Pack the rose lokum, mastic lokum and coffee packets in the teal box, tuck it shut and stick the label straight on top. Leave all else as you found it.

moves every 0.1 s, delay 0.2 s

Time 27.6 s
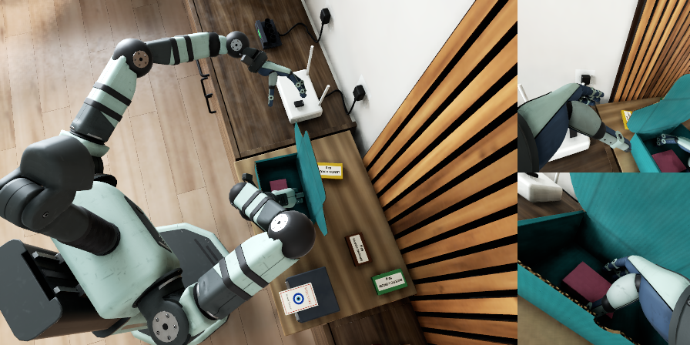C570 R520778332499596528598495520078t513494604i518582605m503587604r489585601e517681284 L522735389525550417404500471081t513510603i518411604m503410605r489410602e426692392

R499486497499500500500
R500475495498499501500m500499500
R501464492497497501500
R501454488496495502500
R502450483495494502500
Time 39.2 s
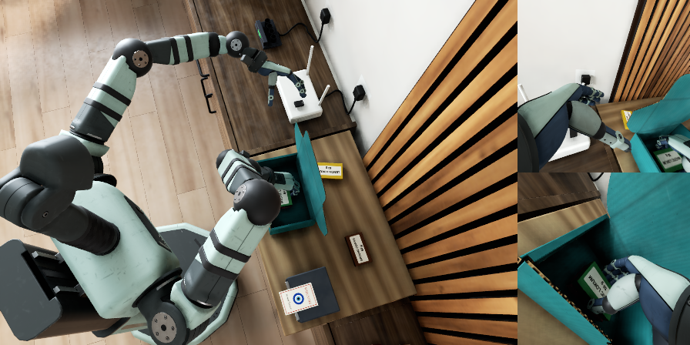C570 R519775335503599486598500520047t513509604i518568605m503568605r490568602e500676298 L522735389525550417404500471081t513510603i518411604m503410605r489410602e426692392

Rt500510500i499495500m500497500r500498500
Rt500501500i500499500m500499500r500499500
Rt500499500i500501500m500501500r500501500
hold
Rt500500499i500501500m500501500r500502500
Rt500499500i500501500m500502500r500502500
Rt500496500i500505500m500505500r500505500
Rt500493500i500508500m500508500r500508500
Rt500491500i500510500m500510500r500510500
Rt500494500
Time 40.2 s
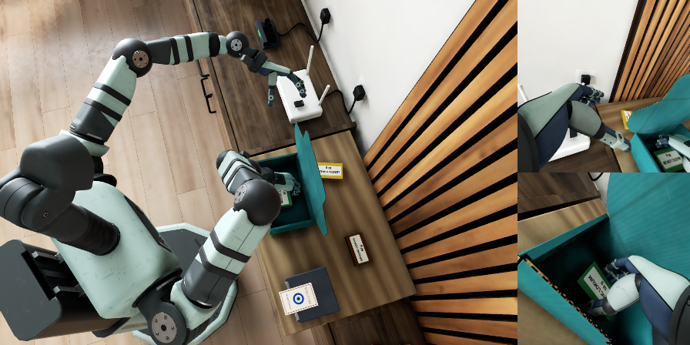C570 R519775335503599486598500520057t513504604i518573605m503573605r489573602e500676298 L522735389525550417404500471081t513510603i518411604m503410605r489410602e426692392

hold
hold
R500498499r500501500
R500495499
R500486498
R500475496501501500500
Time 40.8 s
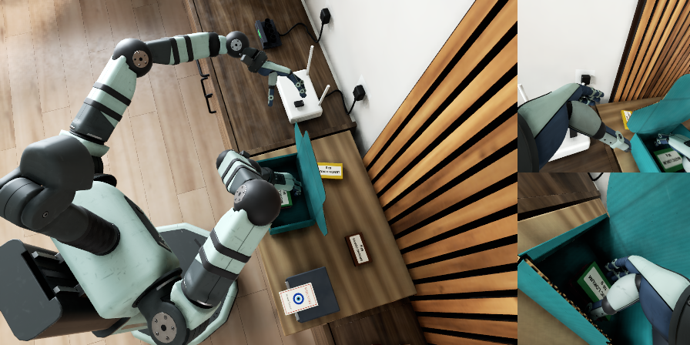C570 R519775335503599486598500520072t513497604i518581605m503582605r489582602e500676298 L522735389525550417404500471081t513510603i518411604m503410605r489410602e426692392

R501463493
R502454490e494468476
R503449486501500500500e489463471
R503449483501501500500
R503450480502501501500
